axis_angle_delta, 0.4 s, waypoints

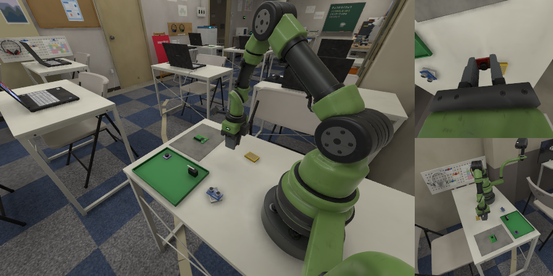R 269 -123 62, 1 0 -100, 0 -100 0, 25. Camera 54 311 423, 50 -64 -58, -79 -61 0

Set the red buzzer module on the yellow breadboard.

position: -7.4 -3.5 -0.6; rotation: -0.81 0.57 -0.15 0.5; gripper: 0.0
